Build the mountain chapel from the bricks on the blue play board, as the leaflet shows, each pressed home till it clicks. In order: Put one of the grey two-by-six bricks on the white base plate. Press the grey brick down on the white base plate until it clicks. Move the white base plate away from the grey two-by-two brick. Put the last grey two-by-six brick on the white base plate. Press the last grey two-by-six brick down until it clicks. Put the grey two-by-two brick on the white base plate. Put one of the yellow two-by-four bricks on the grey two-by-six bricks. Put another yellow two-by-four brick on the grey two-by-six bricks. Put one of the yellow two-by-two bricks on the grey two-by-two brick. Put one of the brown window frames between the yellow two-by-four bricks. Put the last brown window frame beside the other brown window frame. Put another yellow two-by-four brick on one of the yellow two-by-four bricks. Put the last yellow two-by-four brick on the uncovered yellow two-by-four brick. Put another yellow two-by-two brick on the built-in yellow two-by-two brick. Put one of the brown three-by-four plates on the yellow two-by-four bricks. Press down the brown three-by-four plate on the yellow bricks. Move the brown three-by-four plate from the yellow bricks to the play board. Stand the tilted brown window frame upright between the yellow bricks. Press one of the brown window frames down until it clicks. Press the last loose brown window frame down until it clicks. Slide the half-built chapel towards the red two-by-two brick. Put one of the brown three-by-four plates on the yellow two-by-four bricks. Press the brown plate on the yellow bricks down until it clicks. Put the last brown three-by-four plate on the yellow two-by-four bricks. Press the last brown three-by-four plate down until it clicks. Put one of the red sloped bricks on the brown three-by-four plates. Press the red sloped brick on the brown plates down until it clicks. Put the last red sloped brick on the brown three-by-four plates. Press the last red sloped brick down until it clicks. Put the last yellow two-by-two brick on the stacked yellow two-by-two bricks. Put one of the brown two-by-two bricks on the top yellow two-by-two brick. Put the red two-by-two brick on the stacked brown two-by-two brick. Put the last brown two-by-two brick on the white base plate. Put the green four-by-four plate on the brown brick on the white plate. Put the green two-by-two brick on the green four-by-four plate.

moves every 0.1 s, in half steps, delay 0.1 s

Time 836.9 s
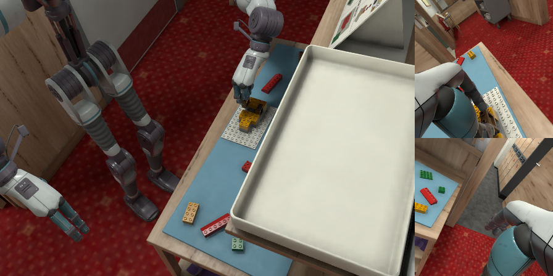C552 R381708363500600500578500438119t521486652i530630654m506630655e248659400 L503742481499600498546502589013t521466653i524420655m509444578e495669611

L501506502
L500506500
L500508500
hold
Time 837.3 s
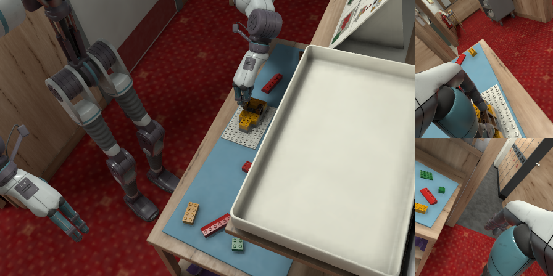C552 R381708363500600500578500438119t521486652i530630654m506630655e248659400 L503744481499600498543502590013t521466653i524420655m509444578e495670612

L500504500
hold
hold
L502504499498498501500
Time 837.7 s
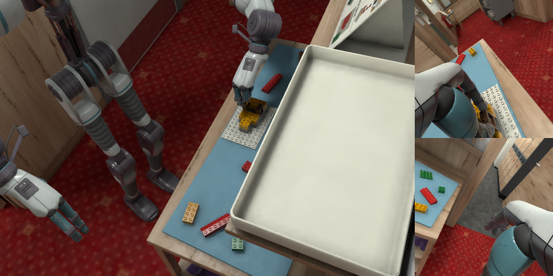C552 R381708363500600500578500438119t521486652i530630654m506630655e248659400 L503744481500600498543502590013t521465653i524420655m509444578e495670612

L504504498496498502500
Lt503481495
hold
hold
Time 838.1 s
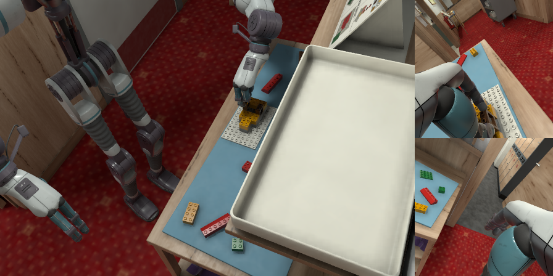C552 R381708363500600500578500438119t521486652i530630654m506630655e248659400 L503744481499600497542504590013t522466653i524420655m509444578e494670612

L500506500
L501506502
hold
hold
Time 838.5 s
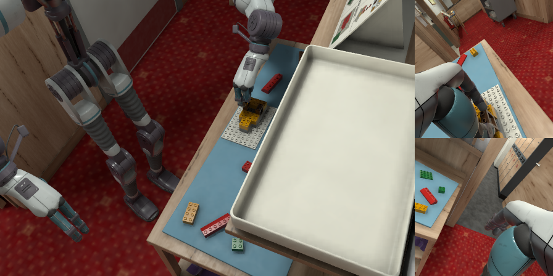C552 R381708363500600500578500438119t521486652i530630654m506630655e248659400 L503744481499600497542504590013t522465653i524420655m509444578e494670612

hold
L502506499497504503500
L504504498495508504500
L502504499497508503500
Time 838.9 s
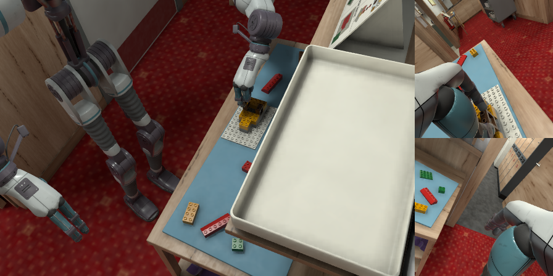C552 R381708363500600500578500438119t521486652i530630654m506630655e248659400 L503744481498600496543505590013t522465653i524420655m509444578e494670612

L501504497
L499502498500500500500
L500502500
L501500502
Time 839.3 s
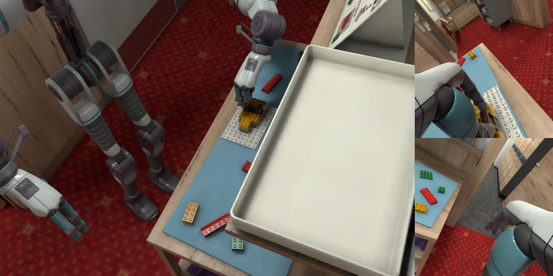C552 R382708363500600500578500438119t521486652i530630654m506630655e248659400 L504745481497600495546506588013t522466653i524420655m509444578e494671611

hold
hold
hold
L498504501501500497500
L496508502505500496500
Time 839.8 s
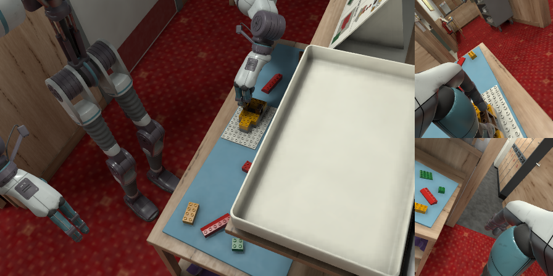C552 R381708363500600500578500438119t521486652i530630654m506630655e248659400 L504745481497600495546506589013t522466653i524420655m509444578e494671611

L496508500
L500508500
L500508500e502496499
L500506500
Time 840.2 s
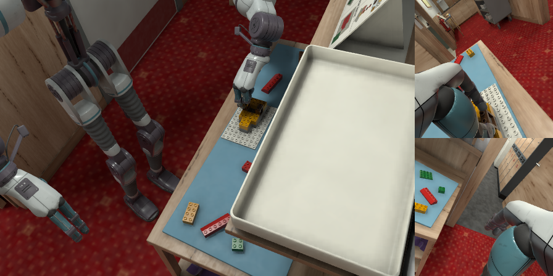C552 R381708363500600500578500438119t521486652i530630654m506630655e248659400 L503746481499600497546503589013t522466653i524420655m509444578e494671611

L500506500
L500508500
L500506500
hold
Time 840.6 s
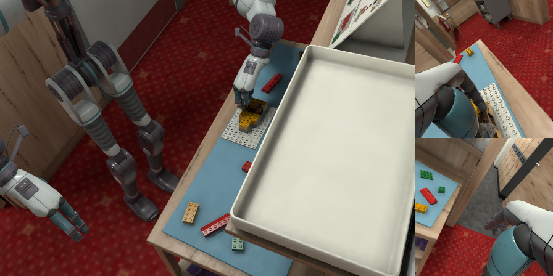C552 R381708363500600500578500438119t521486652i530630654m506630655e248659400 L503748481499600497546504589013t522466653i524420655m509444578e495671611

hold
hold
L502500499
L504498498
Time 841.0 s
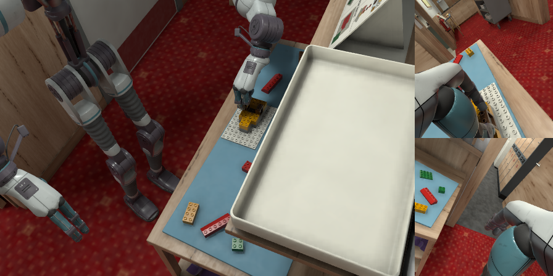C552 R381708363500600500578500438119t521486652i530630654m506630655e248659400 L503748481499600497546503589013t522466653i524420655m509444578e495671610

L504496498500498500500
L502496499501498502500
L500498500
L500502500
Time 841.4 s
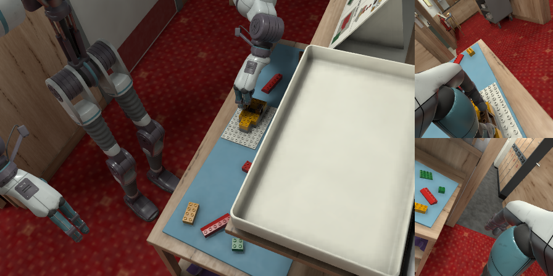C552 R381708363500600500578500438119t521486652i530630654m506630655e248659400 L504747481498600497545503589013t522466653i524420655m509444578e495671610

L500506500
L500508500
hold
hold
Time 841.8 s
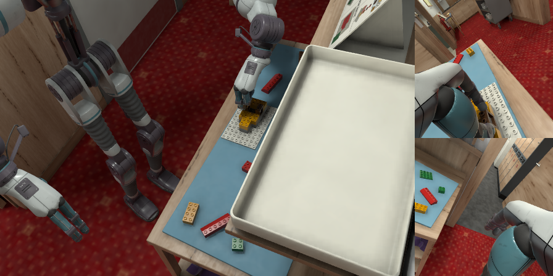C552 R381708363500600500578500438119t521486652i530630654m506630655e248659400 L503748481498600497545504589013t522466653i524420655m509444578e495671610

L498510501501500497500
L498514501500500496500
L498516501
L501516502
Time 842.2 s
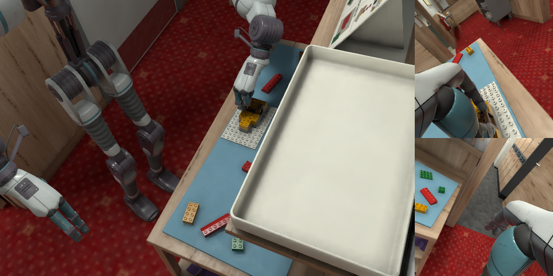C552 R381708363500600500578500438119t521486652i530630654m506630655e248659400 L503749481499600497545503589013t522466653i524420654m509444578e494672610

hold
hold
L500514500
L501510502
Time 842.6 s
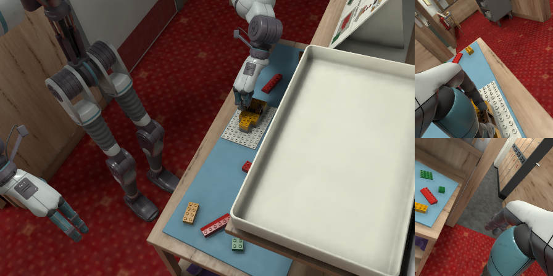C552 R381709363500600500578500438119t521486652i530630654m506630655e248659400 L503749481500600497545503589013t522466653i524420654m509444578e494672610

L501508502
L500506500
L500504500
hold
hold
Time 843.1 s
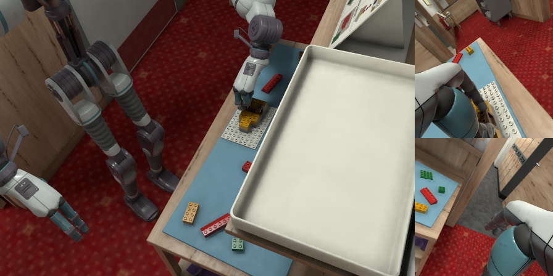C552 R381708363500600500578500438119t521486652i530630654m506630655e248659400 L503749481500600497545503589013t522466653i524420654m509444578e494672610

L501502502t501490498i501509498
L501498502t499500500i500501500
L500496500t500501500i500499500
L500494500t500501500
L500492500
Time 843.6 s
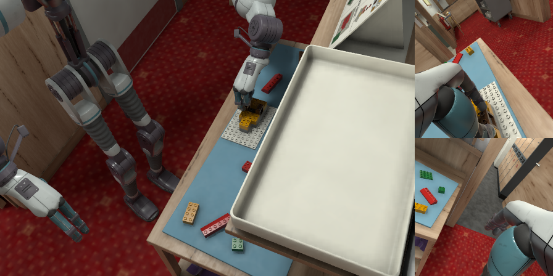C552 R381708363500600500578500438119t521486652i530630654m506630655e248659400 L503748481500600497546503589016t522468653i524418655m509444578e494671610

L500490500t500501500i500499500
L512484497498500496500t500505500i499495500m500500501
L528480495494500492500t500508500i499491500m500501507
L552486489493500488500t499510500i498489500m500502509
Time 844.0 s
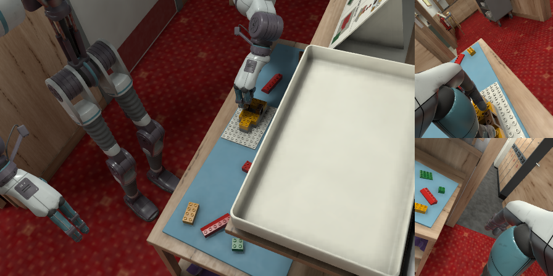C552 R381708363500600500578500438119t521486652i530630654m506630655e248659400 L505745480502600496546503589020t522470653i523415655m509445579e495670611

L573498487491500484500t500511500i499488500m500502509
L586508483490498481500t500511500i499489500m500500507
L593512484489498479500t500512500i500489500m500499505
L597514487488500477500t500509500i500491500e505506487
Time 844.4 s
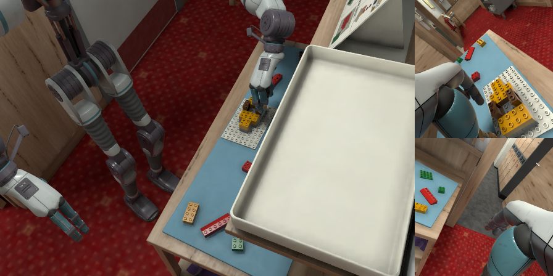C552 R381708363500600500578500438119t521486652i530630654m506630655e248659400 L522745477514598489545503589040t522483653i522400655m509446590e496671609

L597514494488500477500
L597516498488500477500m500500501
L597516503488498477500
L594520506491498478500
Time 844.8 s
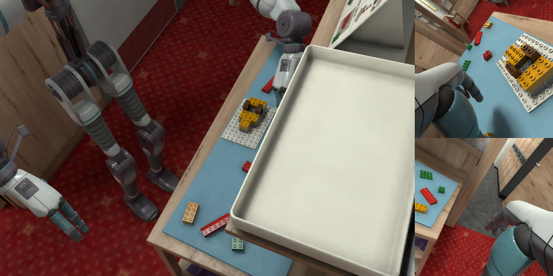C552 R381708363500600500578500438119t521486652i530630654m506630655e248659400 L546748475531593480546504589051t522491653i522393655m509446593e496673606

L586520509491498480500
L570518507491500484500
L551516507495500487500
L528510504496498491500
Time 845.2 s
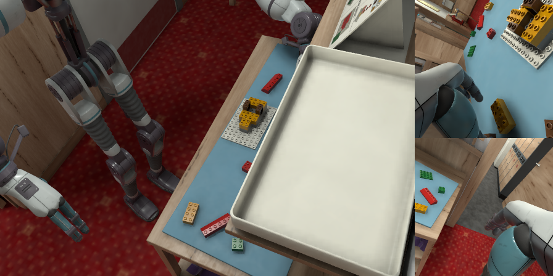C552 R381708363500600500578500438119t521486652i530630654m506630655e248659400 L561751477540588475546504589051t522491653i522393655m509446593e496676603

hold
hold
hold
L491514495504500505500
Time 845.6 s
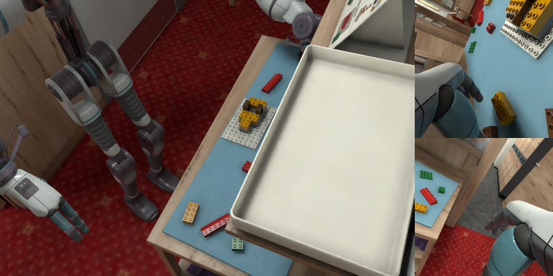C552 R381708363500600500578500438119t521486652i530630654m506630655e248659400 L563752477543586475546503589051t522491653i522393655m509446593e495677603

L483524492507500512500
L479520487510500519500
L482510488514500522500
L490506491515500526500e523494456
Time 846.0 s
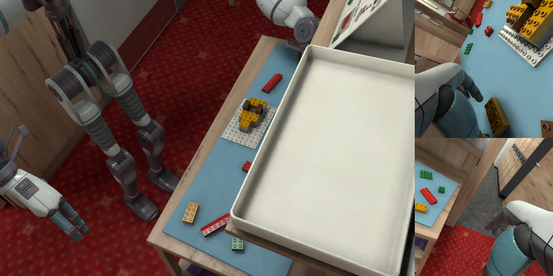C552 R381708363500600500578500438119t521486652i530630654m506630655e248659400 L560755475534592480545503589051t522491653i522393655m509446593e496679599

L498508494517500530500
L507508495518500532500
L507514495518500532500
L506518498516500528500
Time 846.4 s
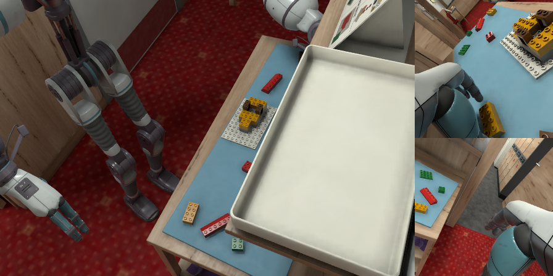C552 R381708363500600500578500438119t521486652i530630654m506630655e248659400 L558758474513599491545502589051t522491653i522393655m509446593e500678589

L504520498514500522500
L502512499510500513500
hold
hold
